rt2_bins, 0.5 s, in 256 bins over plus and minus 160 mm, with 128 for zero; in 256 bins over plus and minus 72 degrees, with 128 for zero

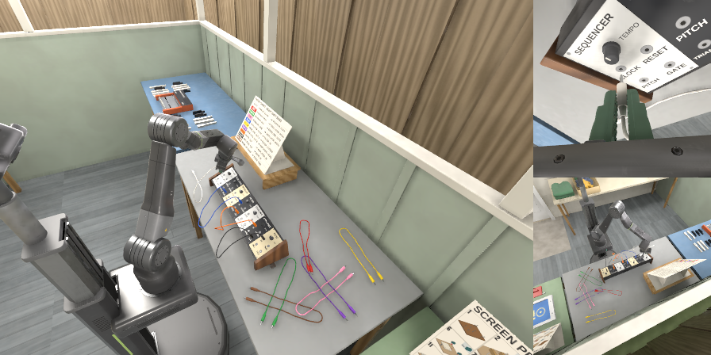R 483 413 124, -6 41 -91, -65 -71 -28, 10. Base. Camera 164 -660 1012, 37 66 -65, 88 -47 2

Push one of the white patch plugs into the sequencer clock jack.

0 131 128 119 128 128 128 255 128 128 128
